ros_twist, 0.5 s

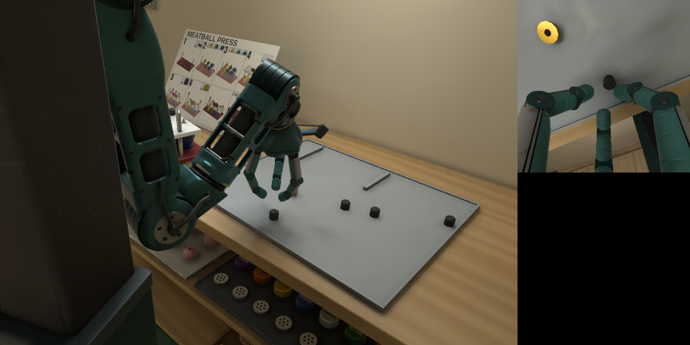R 336 -126 71, 1 1 -100, -99 -12 -1, 29, tips 0 -22 152, 20 11 152, -20 11 152. Base. Camera -317 -308 468, 84 28 -47, 33 -94 3

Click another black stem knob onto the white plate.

twist: {linear: {x: -0.007, y: -0.011, z: -0.016}, angular: {x: 0.00, y: 0.00, z: -0.04}}
gripper: {position: 0.028}
thumb: {thumb_x: 0.000, thumb_y: 0.000, thumb_z: 0.000}
index: {index_x: 0.000, index_y: 0.000, index_z: 0.000}
middle: {middle_x: 0.000, middle_y: 0.000, middle_z: 0.000}
cmd_vel: {linear: {x: 0.000, y: 0.000}, angular: {z: 0.000}}
